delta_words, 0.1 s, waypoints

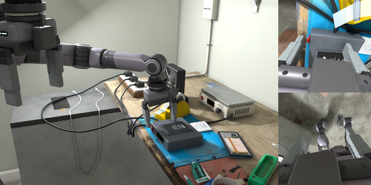R -190 172 466, 0 100 0, -43 0 -90, 94. L 78 441 868, 11 99 2, 94 -11 33, 90. Camera 497, 0 36 93, 100 0 0

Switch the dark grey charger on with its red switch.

R right 0 L down 11 away 1 tipaway 0 close 15
